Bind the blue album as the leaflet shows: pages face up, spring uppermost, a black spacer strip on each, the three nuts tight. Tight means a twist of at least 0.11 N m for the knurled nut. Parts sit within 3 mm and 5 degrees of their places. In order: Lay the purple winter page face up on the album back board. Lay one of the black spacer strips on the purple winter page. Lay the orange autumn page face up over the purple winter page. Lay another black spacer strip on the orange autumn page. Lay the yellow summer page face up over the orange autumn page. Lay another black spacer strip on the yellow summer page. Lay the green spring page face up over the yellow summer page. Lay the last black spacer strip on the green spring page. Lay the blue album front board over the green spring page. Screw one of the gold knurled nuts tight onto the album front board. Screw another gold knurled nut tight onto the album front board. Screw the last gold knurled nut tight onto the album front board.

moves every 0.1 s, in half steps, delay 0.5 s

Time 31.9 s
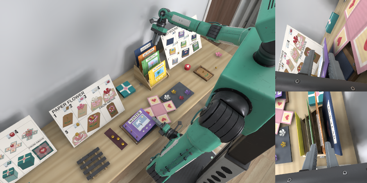C554 R537754537471586457434515574018e629704506 L530802409431504572516598511036e528740311

hold
hold
hold
L503498500
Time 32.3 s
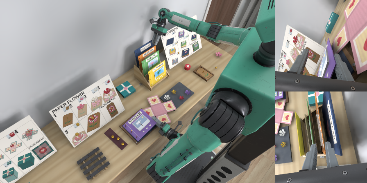C554 R537754537471586457434515574018e629704506 L530802409431504572516598511054e528740311

L513498510e503504517
L527498515
L541496503
L548492482
L540482461504496498500
L524474448510490495500e509500473
L487464452517482494500e498494476
L451460465522476491500e491492480
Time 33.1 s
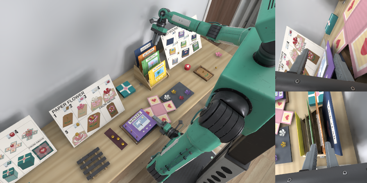C554 R537754537471586457434514574018e629704506 L533801411431504572516598511054e529740313

L433462472527474489500e490492485
L431470474527472489500e493496487
L431480474525472491500e498498493
L433488472527472489500e498500496
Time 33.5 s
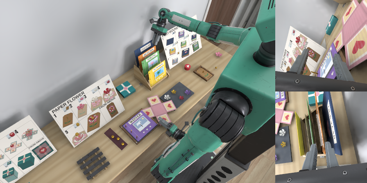C554 R537754537471586457434514574018e629704506 L541799406429503571517598513054e533741309

L436492472527472489500
L436494472525472488500
L436496472524472489500
L434496471525472488500e497498503
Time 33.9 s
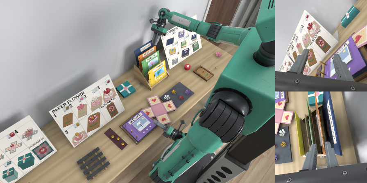C554 R537754537471586457434515574018e628704506 L531792399419498558520593531054e531740305

L436496472527472489500e494498506
L436496472527472489500e496498504
L437498473524472489500e499500504
L437498473524472489500e497500503
